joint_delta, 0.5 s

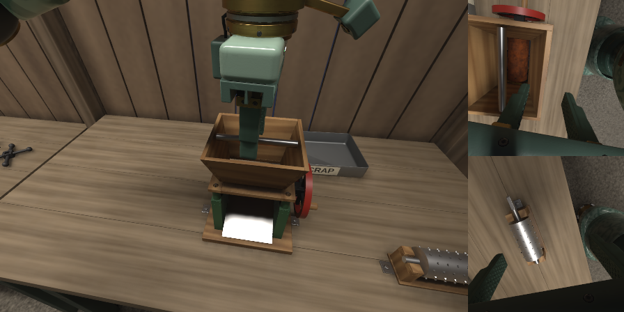R joints 128 78 -92 123 -123 131 88, 410 -358 198, 0 0 -100, -100 -1 0, 110. L joints 136 22 -86 102 163 -122 36, 431 56 297, 0 0 -100, -100 -1 0, 44. Torso joints 196. Base. Head 15 41. Camera 213 22 456, 72 20 -66, 26 -96 0

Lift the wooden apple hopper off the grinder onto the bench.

R500500500501500500501500 L500501500501500500500500 B543495532
